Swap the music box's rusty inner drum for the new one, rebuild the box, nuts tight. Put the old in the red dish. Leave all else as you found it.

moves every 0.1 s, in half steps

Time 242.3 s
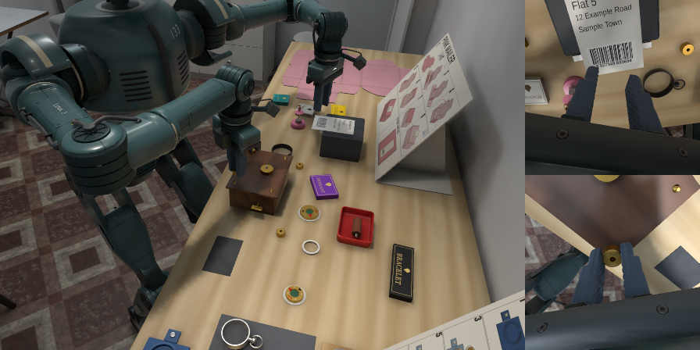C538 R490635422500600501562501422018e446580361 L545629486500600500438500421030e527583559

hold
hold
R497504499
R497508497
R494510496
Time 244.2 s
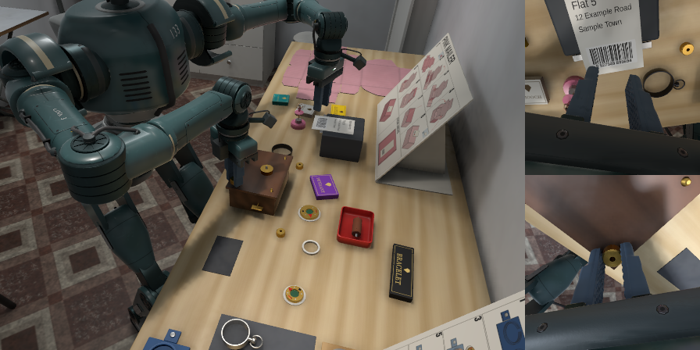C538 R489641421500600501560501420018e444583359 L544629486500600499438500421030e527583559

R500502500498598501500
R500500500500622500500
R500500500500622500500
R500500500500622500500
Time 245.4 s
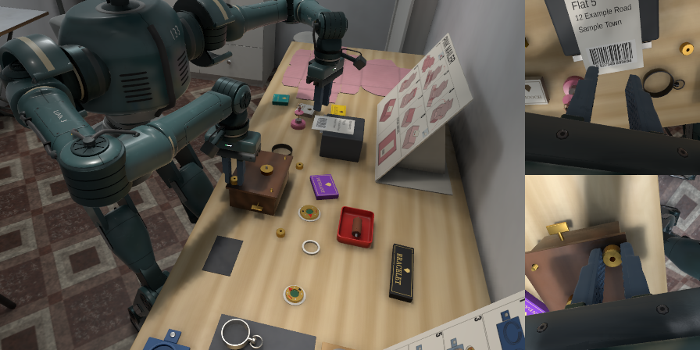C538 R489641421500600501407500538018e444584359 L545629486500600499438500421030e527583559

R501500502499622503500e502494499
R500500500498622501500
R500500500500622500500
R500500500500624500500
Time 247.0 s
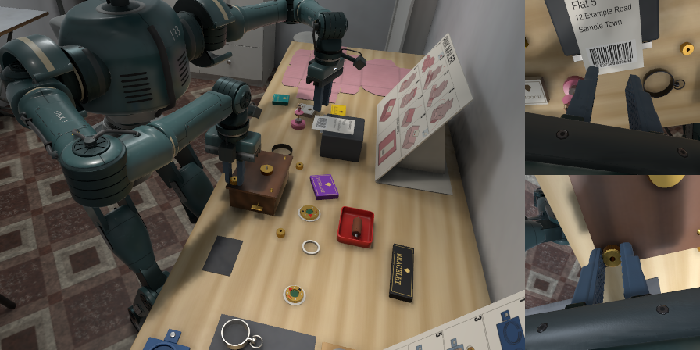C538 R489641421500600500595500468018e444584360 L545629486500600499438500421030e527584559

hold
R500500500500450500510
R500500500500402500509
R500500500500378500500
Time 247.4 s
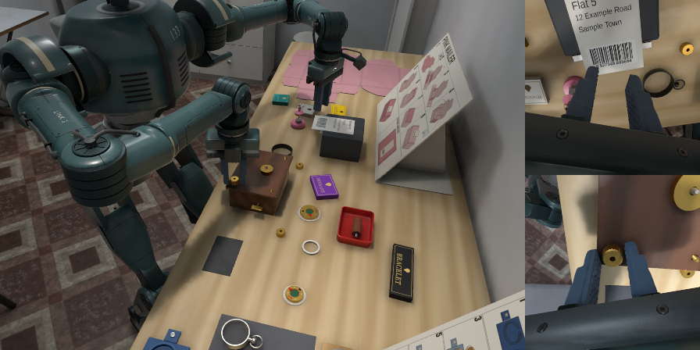C538 R489641421500600500599500512027e444584360 L545629486500600499438500421030e527584559

R500500500500376500500
R500500500500376500500
R500500500500376500500
R500500500500376500500
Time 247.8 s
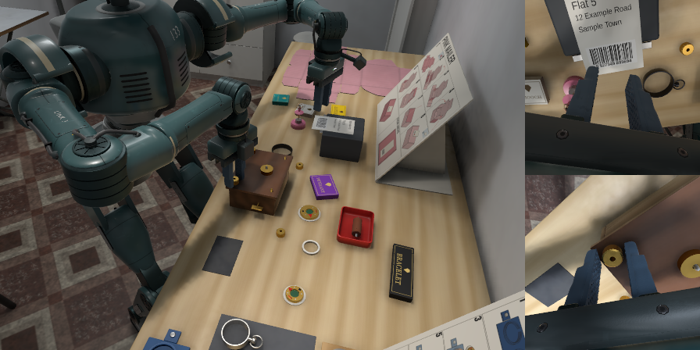C538 R489641421500600500553500585027e444584360 L545629486500600499438500421030e527584559

R500500500500378500500
R500500500502378499500
R500500500502376499500
R500500500500376500500e502490499
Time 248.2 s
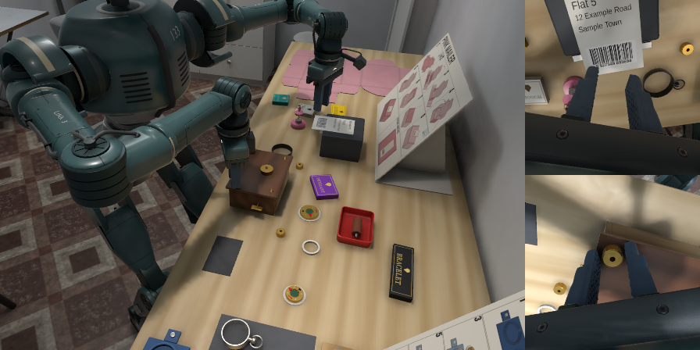C538 R489641421500600501468499595027e444584359 L545629486500600499438500421030e527584559

R500500500500376500500
R500500500500376500500
R500502500500376500500
R500500500500376500500
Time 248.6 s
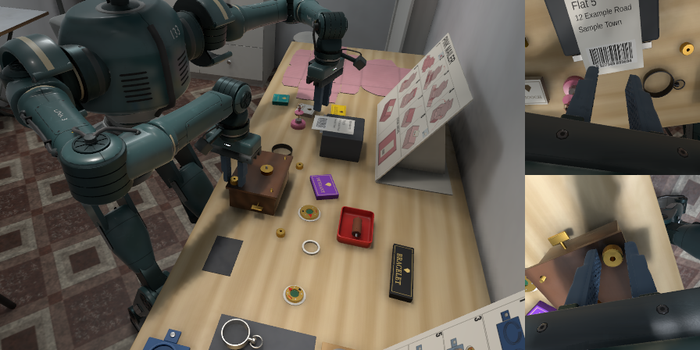C538 R489641421500600500406500535027e445583360 L545629486500600500438500421030e527583559

R500500500500376500500
R500500500502376499500
R500500500502376499500
R500500500500378500500
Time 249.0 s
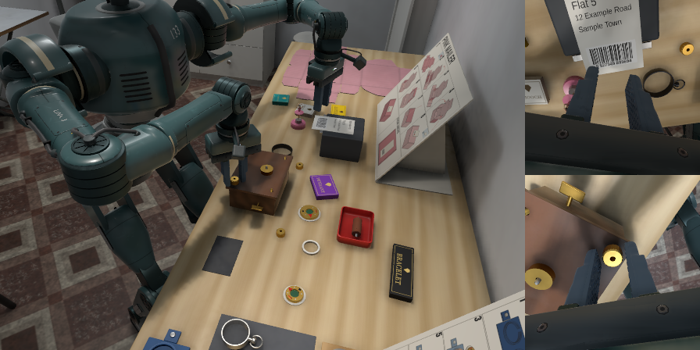C538 R489641421500600501414501450027e444583359 L545629486500600499438500421030e527583559

R500500500500378500500
R500500500500376500500
R500500500500376500500
R500500500500376500500
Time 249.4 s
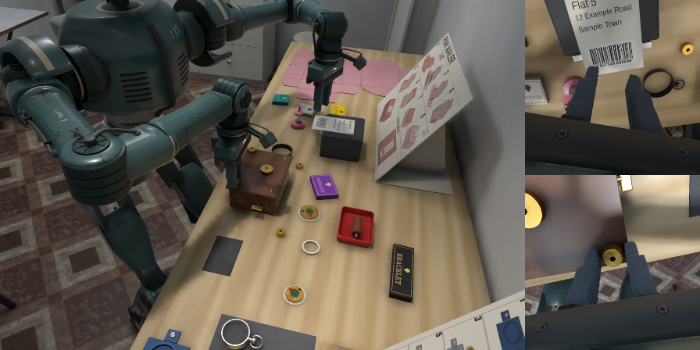C538 R489641421500600500473500404027e444583360 L545629486500600499438500421030e527583559

R500500500500376500500
R500500500500376500500
R500500500500394500482e502494499
R500500500500474500500
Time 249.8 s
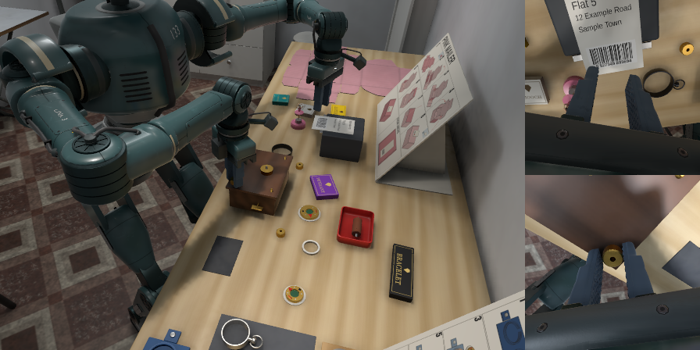C538 R489641421500600500558500418019e445583360 L545629486500600499438500421030e527583559

R500500500500564500500
R500500500500614500500
R500500500500624500500
R500500500500624500500
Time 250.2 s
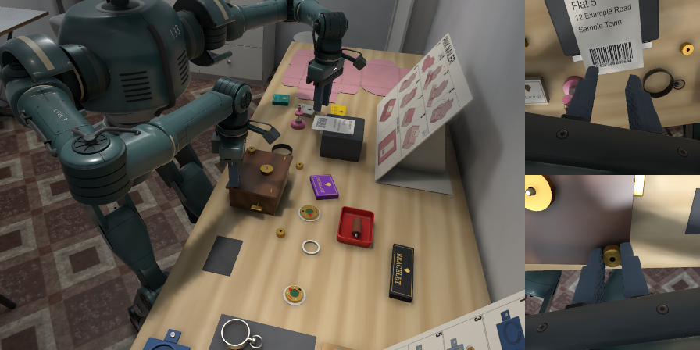C538 R489641421500600500484500401018e444583360 L545629486500600500438500421030e527583559

R500500500500624500500
R500500500500624500500
R500500500500624500500e499496498
R500500500500624500500
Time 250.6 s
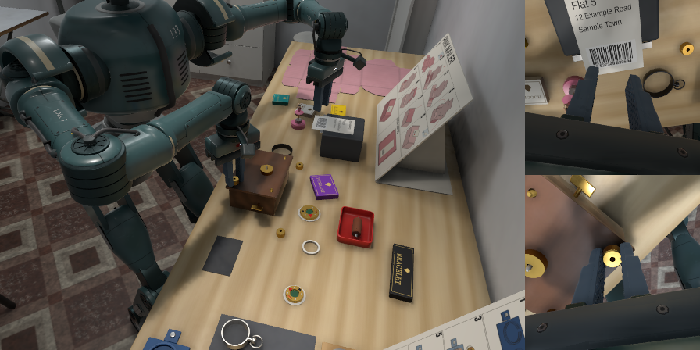C538 R489641421500600500413501450018e444583359 L544629486500600499438500421030e527583559

R500500500500624500500
R500500500500624500500
R501500502501622502500
R501500502501622502500
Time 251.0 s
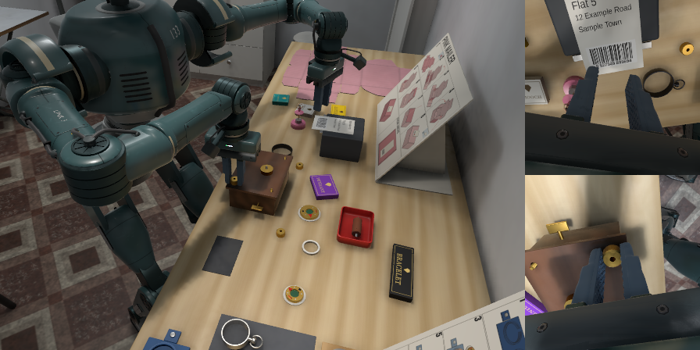C538 R489641421500600500406500535018e444584359 L544629486500600499438500421030e527583559

R501500502500624500500
R501500502500624500500
R501500502500624500500e503494501
R500500500500624500500
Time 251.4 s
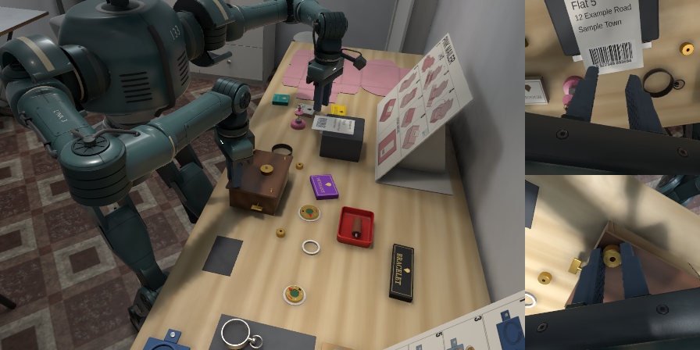C538 R489641421500600500468500595018e444584359 L544629486500600500438500421030e527583559

R500500500500624500500
R500500500501624502500
R500500500501624502500
R500500500500624500500
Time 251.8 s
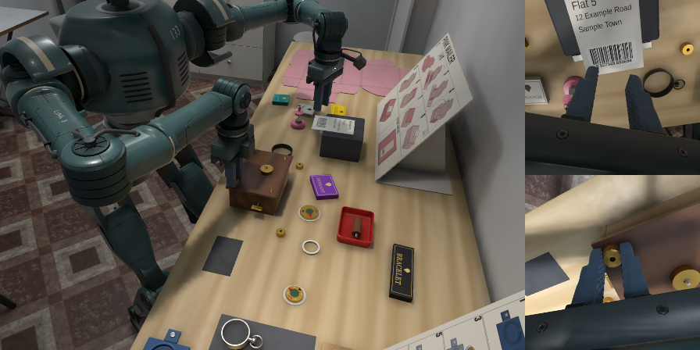C538 R489641421500600501553499584018e444584359 L545629486500600499438500421030e527584559

R500500500500624500500
R500500500500624500500
R500500500500624500500
R500500500501624502500
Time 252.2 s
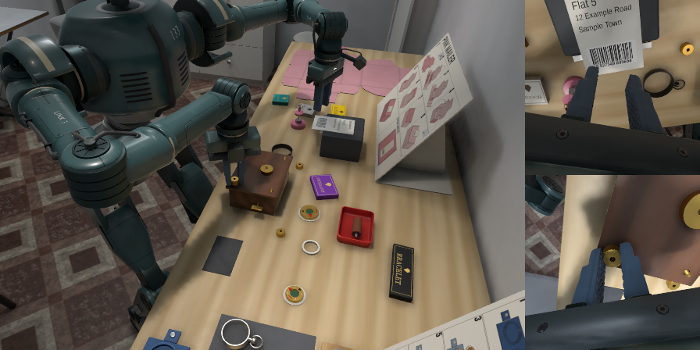C538 R489641421501600500599499512018e444585359 L545629486500600499438500421030e527584559

R500500500501614502500
R500500500500574500500
R500500500500530500500
hold
